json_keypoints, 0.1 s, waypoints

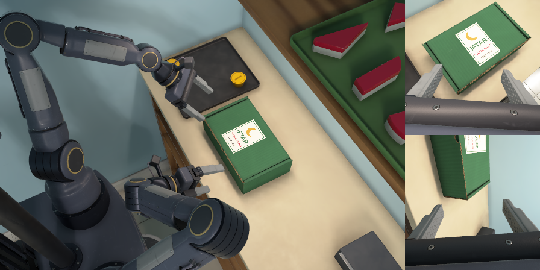R 417 0 143, 88 1 -47, 47 0 88, 90. L 497 204 196, 51 -44 -74, -65 -76 0, 90. Base. Camera 230 -465 1194, 18 49 -85, 90 -44 -6
{"right": {"points": [311.1, -1.0, 198.8, 391.3, -0.4, 93.9, 442.9, -0.2, 191.3]}, "left": {"points": [435.4, 256.9, 284.7, 461.0, 162.6, 195.9, 532.5, 246.3, 195.9]}, "base": [0.0, 0.0, 0.000]}

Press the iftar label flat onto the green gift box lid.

{"done": true}
